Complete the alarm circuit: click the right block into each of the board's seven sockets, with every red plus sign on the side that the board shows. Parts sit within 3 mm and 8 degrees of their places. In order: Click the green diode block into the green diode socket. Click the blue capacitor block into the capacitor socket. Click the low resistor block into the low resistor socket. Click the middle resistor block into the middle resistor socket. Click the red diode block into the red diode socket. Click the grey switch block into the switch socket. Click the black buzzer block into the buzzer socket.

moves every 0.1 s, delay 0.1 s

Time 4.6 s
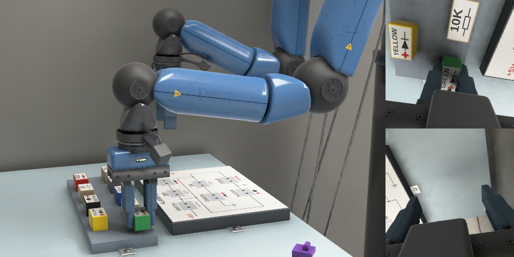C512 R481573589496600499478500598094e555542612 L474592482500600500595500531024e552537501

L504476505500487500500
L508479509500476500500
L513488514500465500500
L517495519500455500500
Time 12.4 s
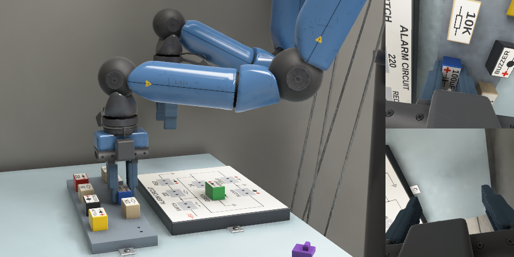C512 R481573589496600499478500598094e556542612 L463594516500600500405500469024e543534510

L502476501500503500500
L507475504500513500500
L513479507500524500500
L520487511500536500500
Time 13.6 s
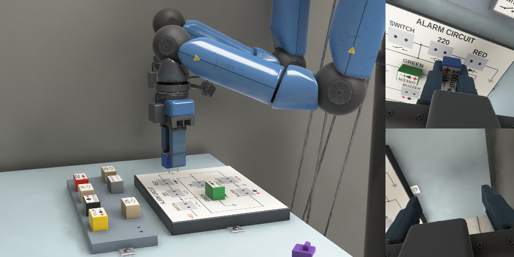C512 R481573589496600499478500598094e555542612 L487580529500600500455500589024e564540511

L531500516501551499500
L530500517500551500500
L530500517500551500500
L530503516500550499500
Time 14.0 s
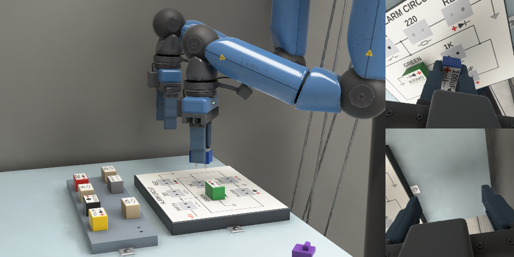C512 R481573589496600499478500598094e555542612 L503580538500600500540500592024e575541509

L528506515500548499500
L522510511501539500500
L515514508501528500500
L508513504500516500500
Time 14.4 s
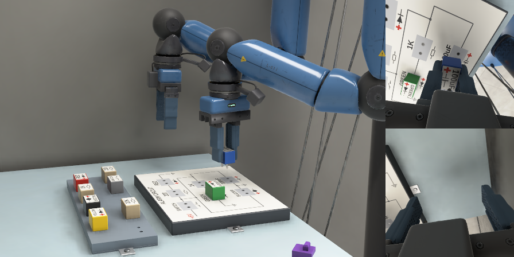C512 R481573589496600499478500598094e555542612 L514583544500600500590500544024e583542506

L503509501500506500500
L501505500
hold
hold
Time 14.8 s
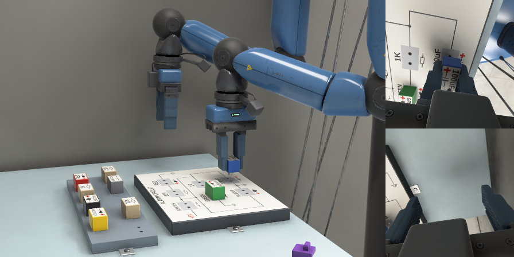C512 R481573589496600499478500598094e555542612 L517587545500600500595500531024e584541505

hold
L499502500
L498504500
L499506500
L500508500
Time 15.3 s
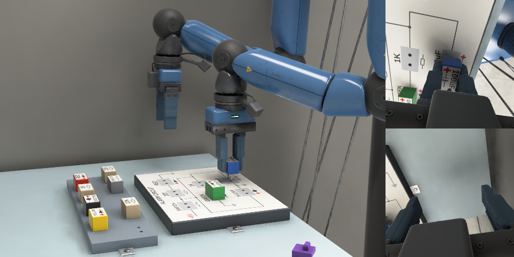C512 R481573589496600499478500598094e556542612 L516588545500600500595500531024e584541505

L500511500
L501513500
L501515499
L501517499
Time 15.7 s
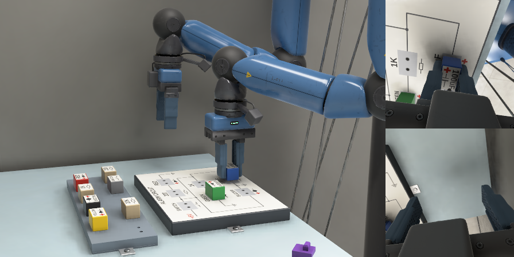C512 R481573589495600499478500598094e556541612 L516592545500600500595500531024e584541505

L501516499
hold
L501509499
L501505499
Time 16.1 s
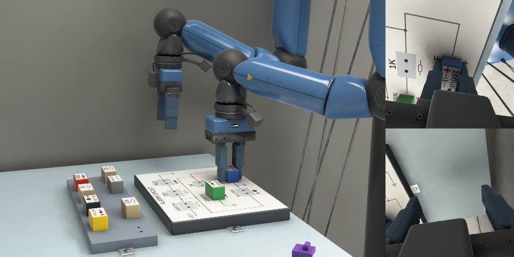C512 R482573589495600499478500598094e556541612 L516593545499600500595500531024e585541505

L501501499
L500498499
L500497500
R501499500
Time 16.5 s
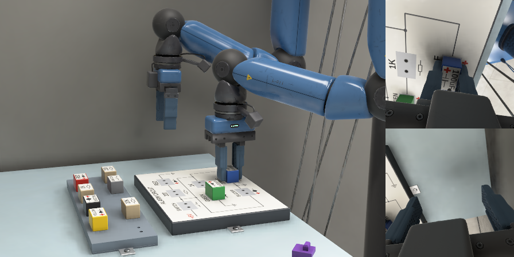C512 R481573589496600499478500598094e555542612 L516593545500600500595500531024e585542505

hold
hold
L500497500499500500510
L500497499499500500508
hold
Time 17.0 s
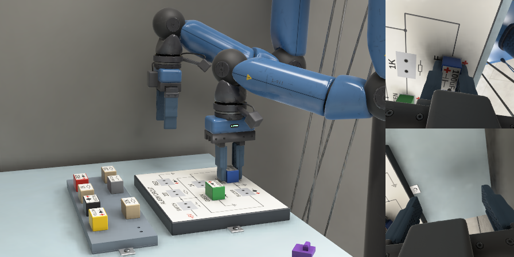C512 R481573589496600499478500598094e556542612 L516593545500600500595500531024e585541505

L501497499500500500500
L501498500
hold
L500500500500500500512
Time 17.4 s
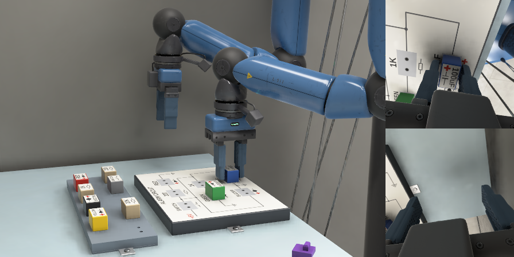C512 R481573589496600499478500598094e556542612 L516592545500600500595500531032e585541505

L500495500
L500490500
L498485500
L494483500
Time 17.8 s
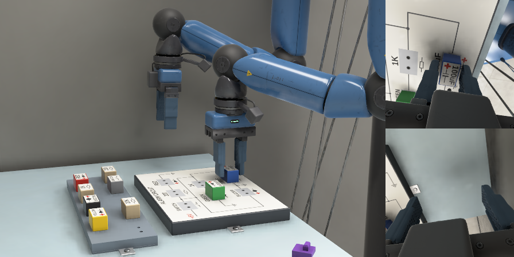C512 R481573589496600499478500598094e556542612 L516590545500600500595500531041e585541505

L481487502
L466493503
L452498504
L442500506
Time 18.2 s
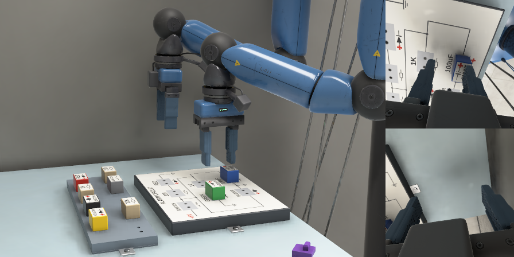C512 R482573589495600499478500598094e556542612 L508584546500600500595500531044e577542509

L438499506
L438499505
L438499505
L439500505
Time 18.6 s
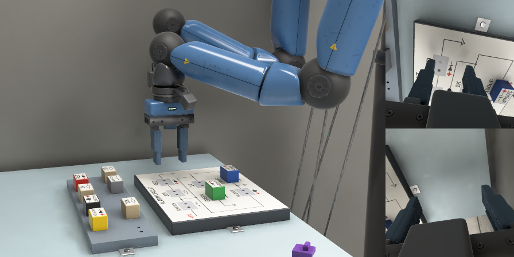C512 R481573589496600499478500598094e556542612 L481584548500600500595499531044e554537518

L444501505
L452502505
L467503503
L482504502
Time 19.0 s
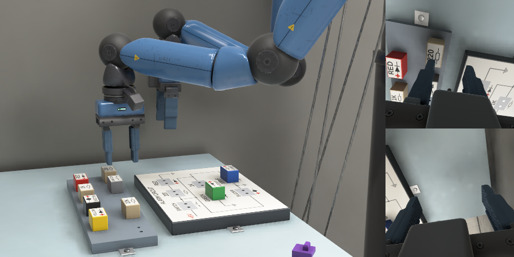C512 R481573589496600499478500598094e556542612 L457585550501600500595499531044e532526524

L493502501
L498500500
L500500500
hold
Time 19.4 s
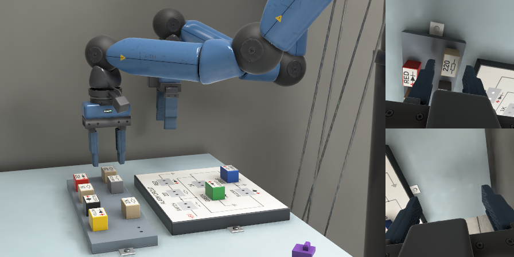C512 R481573589496600499478500598094e556542612 L452586550500600500595500531044e527523525

L500501501
L500506500
L501511500
L501514500
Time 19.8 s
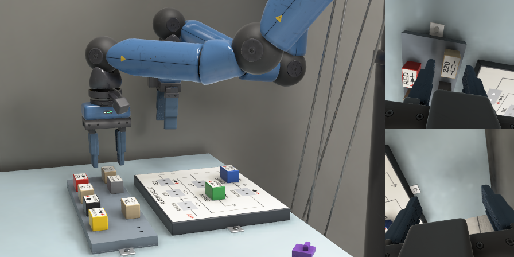C512 R481573589496600499478500598094e556542612 L452587550500600500595500531044e528523525

L500515500500500500486
L500512500
L501508500500500500460
L500504500500500500460
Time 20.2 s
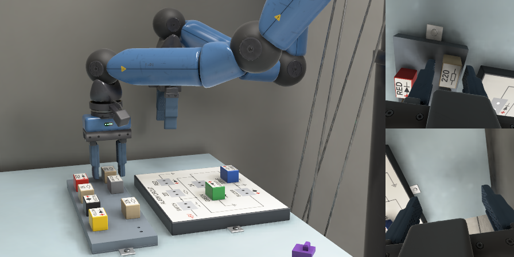C512 R481573589496600499478500598094e556542612 L452593550500600500595500531040e527522525

hold
hold
L501500500
L501496500
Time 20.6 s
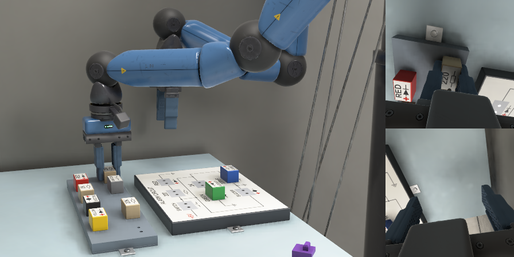C512 R481573589496600499478500598094e556542612 L452594550500600500595500531024e526522525

L501489500
L501480499
L503475498
L512476491
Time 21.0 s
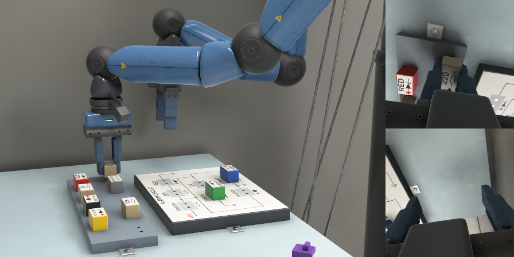C512 R481573589496600499478500598094e556542612 L452589550500600500595500531024e528523525

L524480482
L539487472
L550495464
L555502460
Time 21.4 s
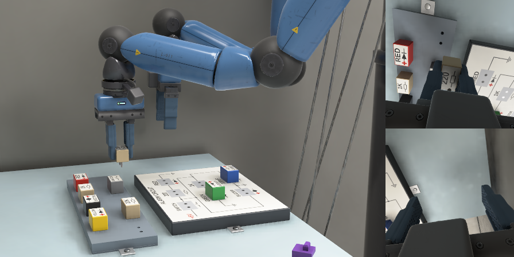C512 R481573589496600498478501598094e556542612 L462581543500600500595500531024e539531520

L554506461
L543511469
L530515478
L516514489
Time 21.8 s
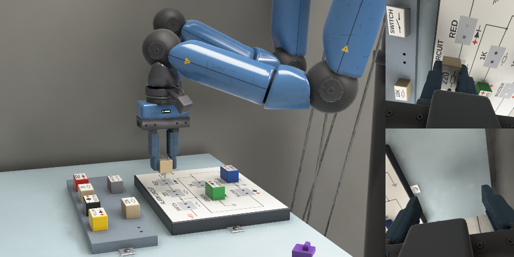C512 R481573589496600499478500598094e556542612 L484583527500600501595500531024e561539511

L506511496
hold
hold
hold
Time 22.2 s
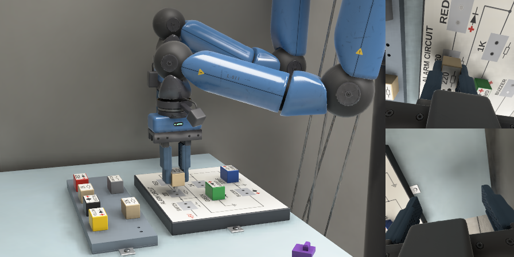C512 R481573589496600499478500598094e556542612 L488587524500600500595500531024e566540510

L500502501
L500505501
L500506501
L500507500
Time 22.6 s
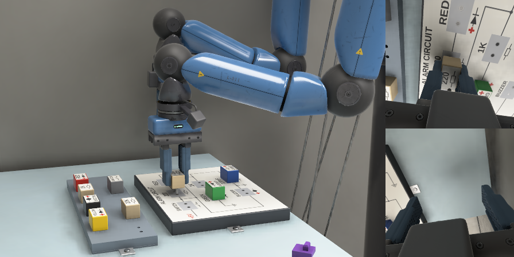C512 R481573589496600499478500598094e556542612 L488589524500600500595500531024e566540510

L500510500
L500514500
L500516500
L500517500
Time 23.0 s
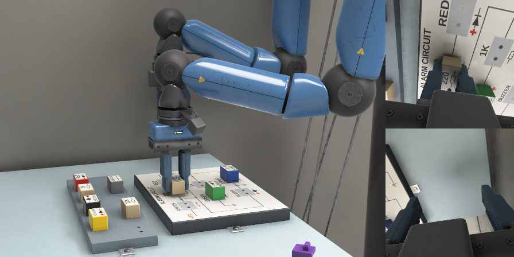C512 R482573589495600499478500598094e556541612 L488592524500600500595500531024e566540510

L500516500
hold
L500510500
L500506500
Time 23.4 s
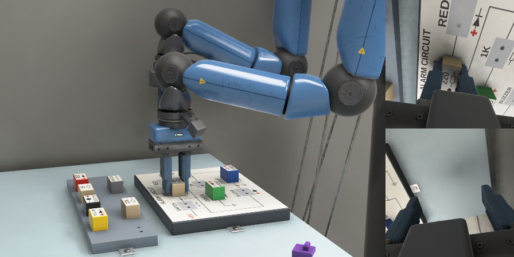C512 R482573589495600499478500598094e556541612 L488593524500600500595500531024e566540510

L500502500
L500499500
L500498500
hold
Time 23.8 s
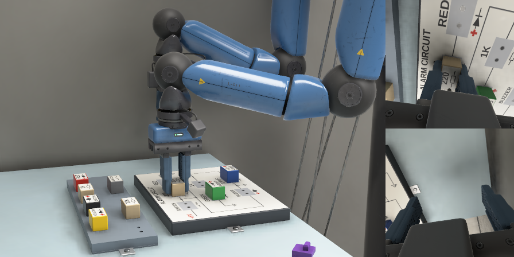C512 R481573589496600499478500598094e556542612 L488593524500600500595500531024e567541510

hold
L500498501500500500510
L500498501500500500508
hold
hold
